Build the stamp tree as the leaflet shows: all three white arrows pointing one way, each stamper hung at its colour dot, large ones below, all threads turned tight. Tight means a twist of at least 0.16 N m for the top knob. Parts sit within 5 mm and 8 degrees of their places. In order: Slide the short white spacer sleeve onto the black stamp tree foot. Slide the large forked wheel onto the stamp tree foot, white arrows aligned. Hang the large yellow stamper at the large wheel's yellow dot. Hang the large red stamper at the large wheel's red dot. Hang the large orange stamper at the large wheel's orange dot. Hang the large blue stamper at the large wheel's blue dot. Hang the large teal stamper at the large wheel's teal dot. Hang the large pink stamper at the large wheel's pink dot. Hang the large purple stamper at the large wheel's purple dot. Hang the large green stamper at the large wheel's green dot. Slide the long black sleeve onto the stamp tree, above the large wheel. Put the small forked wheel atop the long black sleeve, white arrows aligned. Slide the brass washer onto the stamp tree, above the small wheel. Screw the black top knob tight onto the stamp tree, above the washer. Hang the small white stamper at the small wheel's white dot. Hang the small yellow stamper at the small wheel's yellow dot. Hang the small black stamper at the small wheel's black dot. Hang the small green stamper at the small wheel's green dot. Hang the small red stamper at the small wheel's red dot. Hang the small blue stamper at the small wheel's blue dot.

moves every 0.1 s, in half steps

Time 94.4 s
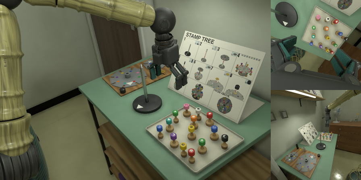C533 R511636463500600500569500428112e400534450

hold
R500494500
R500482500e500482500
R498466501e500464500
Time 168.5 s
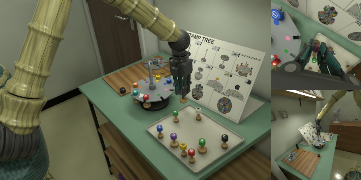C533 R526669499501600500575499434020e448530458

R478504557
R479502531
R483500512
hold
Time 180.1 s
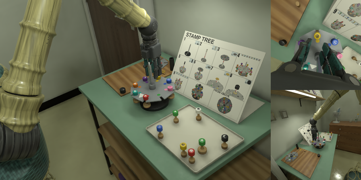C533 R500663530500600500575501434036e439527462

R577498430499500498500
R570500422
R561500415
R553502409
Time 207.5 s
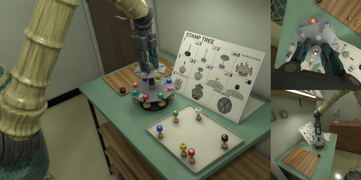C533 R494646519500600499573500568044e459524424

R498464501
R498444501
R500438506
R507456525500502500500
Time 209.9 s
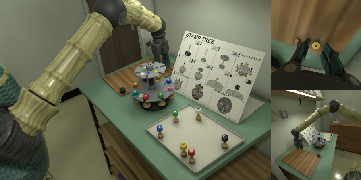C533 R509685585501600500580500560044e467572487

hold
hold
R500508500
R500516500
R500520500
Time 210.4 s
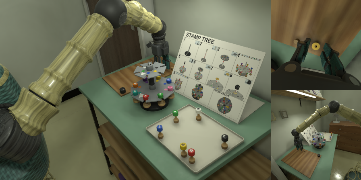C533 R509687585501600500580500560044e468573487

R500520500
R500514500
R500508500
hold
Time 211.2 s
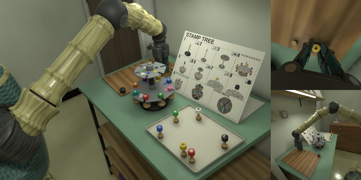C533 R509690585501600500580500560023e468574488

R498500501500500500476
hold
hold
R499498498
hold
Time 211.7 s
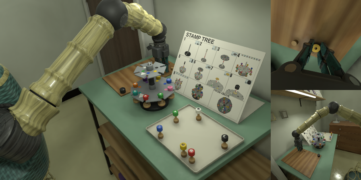C533 R509690584501600500580500560022e468574488

hold
R500484500
R499462498
R498434488
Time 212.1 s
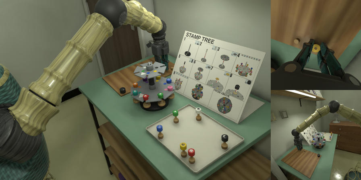C533 R509684584501600500580500560022e468572487

R493418473
R490412453
R485414435e495420432
R483416428
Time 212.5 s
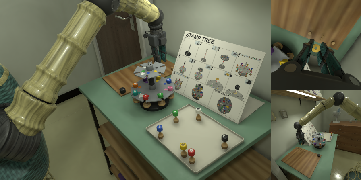C533 R507666573501600500580499560022e465556475

R484418425
R483422423
R480424420
R481430416
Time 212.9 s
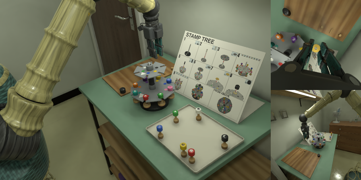C533 R502649555501600501580499560022e462540458

R481434411
R480442407
R479446404
R478456402
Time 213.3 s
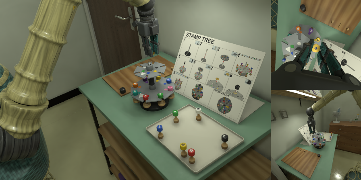C533 R497636535501600501580499560022e457527438

R479466404
R484486419
R487504441
R493516469
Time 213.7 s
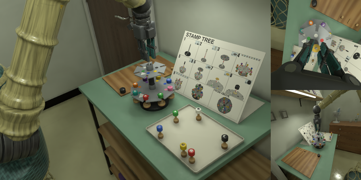C533 R494634519501600500580499560022e453520422

R499518490
R500512500
hold
hold
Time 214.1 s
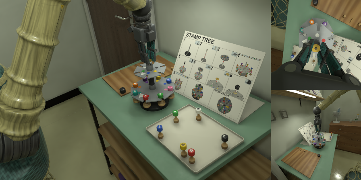C533 R494637519500600500580500560022e453521422

hold
hold
R500504500502500499500
R500510500504500501500
R500510500
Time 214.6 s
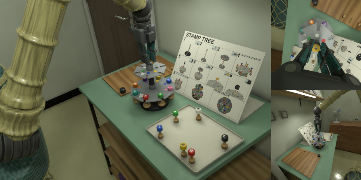C533 R494638519500600501580499560022e454521422

R500510500
hold
hold
hold
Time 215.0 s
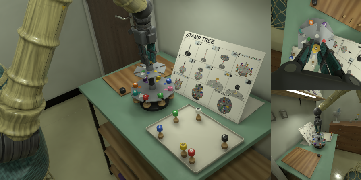C533 R494639519500600502580499560022e455521422

hold
R500504500
R500508500
R500510500
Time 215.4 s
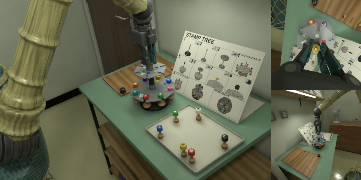C533 R494640519500600502580499560022e455521422

R500508500500500500517
hold
hold
hold
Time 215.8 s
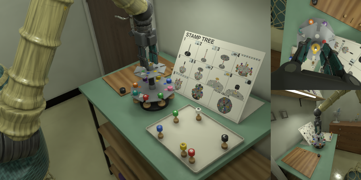C533 R494641519500600502580499560040e455522422

hold
hold
R498484501
R498470501
R494460502500498500500
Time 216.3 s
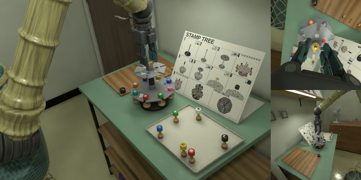C533 R494638519500600502580499560040e454521421

R488462508500496500500
R471482521500490500500
R453506534499482498500
R436526546497474499500
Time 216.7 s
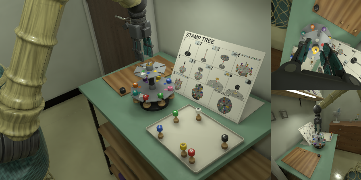C533 R488634523501600502575499566040e452520423

R427536551498470501508
R425548552500468500500
R428554549500468500500
R431564546500468500500
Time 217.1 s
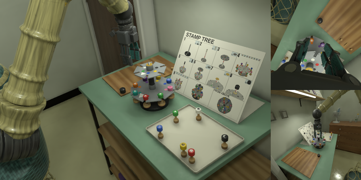C533 R472644534501600500557500582048e452522435

R439572543501468502500
R447580536501468502500
R452586532500468500500
R457590528500470500500
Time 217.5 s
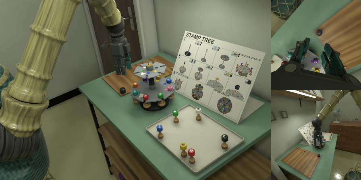C533 R460661543501600500535500594048e454529449

R463588526502474499500
R474578518503480501500e517540549
R482562510501486502500e515534537
R491542505e509522525
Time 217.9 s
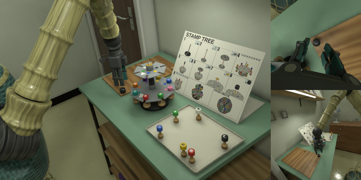C533 R454678547500600499520501598048e457538461

R497522503502498499500e503510514
R500508500e501502504
hold
hold
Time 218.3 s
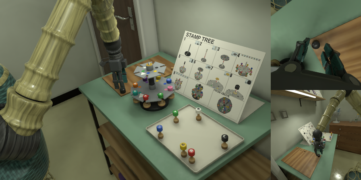C533 R454681548500600500519500598048e457539463

hold
hold
R500512500
R500524500
R500536500
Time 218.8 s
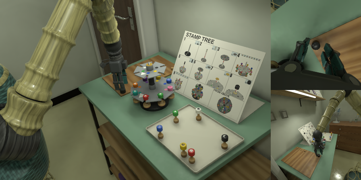C533 R454684548500600500519500598048e458540464

R500538500
R499530498
R500518500
R500508500
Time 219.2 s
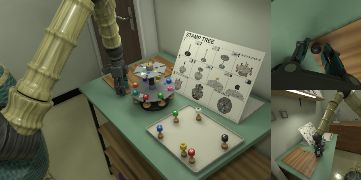C533 R454690548500600500519500598048e458543468

hold
hold
R498498501500500500460
R498498501500500500460
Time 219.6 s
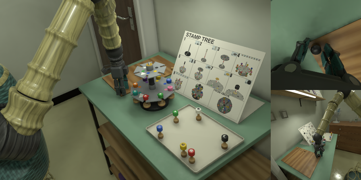C533 R454691548500600500519500598045e458543468

R500500500500500500460
R500500500500500500471
hold
hold
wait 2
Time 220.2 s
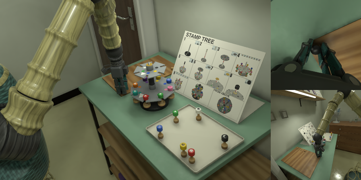C533 R454691548500600500519500598028e458543468

R500484500
R500464500
R503438497500496500500
R508420493500490500500
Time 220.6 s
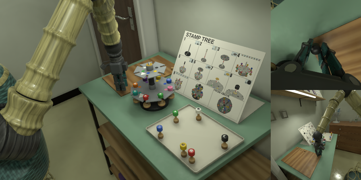C533 R454683547500600500518500598028e458540463

R519406487498478501500
R525402481498470501500
R532404478500466500500
R536406477500464500500
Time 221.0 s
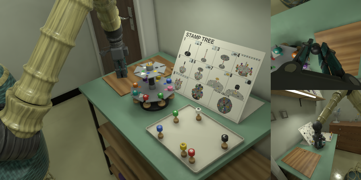C533 R459662544500600501497499600028e463534446

R541412473498462501500
R544420469498462501500
R549428466498464501500
R554434462499464498500
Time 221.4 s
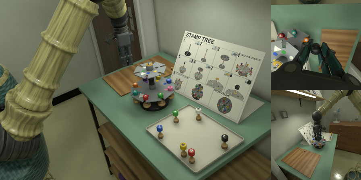C533 R469644537500600500469500595028e470534429

R563442456499464498500
R568452453498464501500
R574464451498464501500
R576476450498466501500e542534434
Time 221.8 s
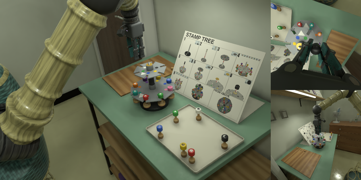C533 R483633526500600500444500583028e478538412

R563494456499472498500
R546512469499480498500
R523518486
R505516496
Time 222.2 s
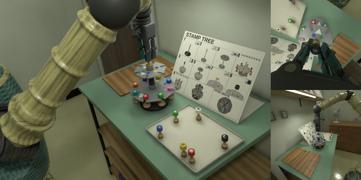C533 R494634519500600500432500573028e484543404

R498510501500498500500
R498502501500498500500
hold
hold
hold
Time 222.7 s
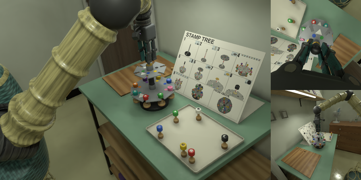C533 R494635519500600500432500573028e484543404

hold
R498504501
R498508501
R498510501
R500508500
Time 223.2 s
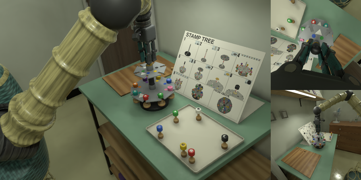C533 R494637519500600500432500573028e484544405

R500506500
hold
hold
hold
R498502501
